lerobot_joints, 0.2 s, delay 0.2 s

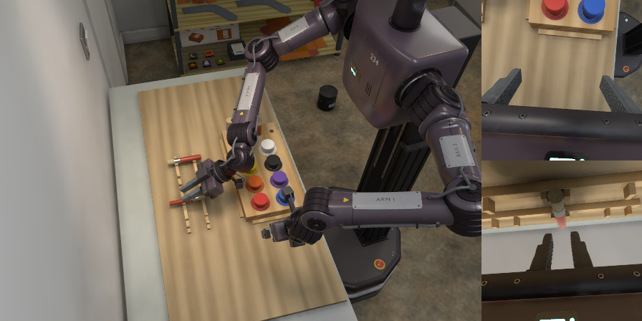R joints 62 11 -91 70 -12 -62 -76, 675 18 65, 82 -7 -56, 9 100 0, 24. L joints 113 68 -127 103 -58 30 -147, 452 269 145, -4 -48 -88, -100 8 0, 110. Torso joints 782. Base. Camera 758 803 1204, -20 -59 -78, -95 31 0
{"right_j1.pos": 61.5, "right_j2.pos": 11.4, "right_j3.pos": -91.1, "right_j4.pos": 70.3, "right_j5.pos": -11.6, "right_j6.pos": -62.5, "right_j7.pos": -76.0, "right_grip.pos": 22, "left_j1.pos": 113.5, "left_j2.pos": 68.2, "left_j3.pos": -126.8, "left_j4.pos": 103.1, "left_j5.pos": -58.4, "left_j6.pos": 29.6, "left_j7.pos": -147.0, "left_grip.pos": 100, "t1.pos": 781.8, "forward.pos": 0.0, "left.pos": 0.0, "turn_left.pos": 0.0}

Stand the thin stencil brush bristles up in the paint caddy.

{"right_j1.pos": 61.3, "right_j2.pos": 10.7, "right_j3.pos": -92.6, "right_j4.pos": 68.7, "right_j5.pos": -10.3, "right_j6.pos": -61.4, "right_j7.pos": -75.9, "right_grip.pos": 22, "left_j1.pos": 113.4, "left_j2.pos": 68.2, "left_j3.pos": -126.9, "left_j4.pos": 102.9, "left_j5.pos": -58.4, "left_j6.pos": 29.6, "left_j7.pos": -147.0, "left_grip.pos": 100, "t1.pos": 781.8, "forward.pos": 0.0, "left.pos": 0.0, "turn_left.pos": 0.0}
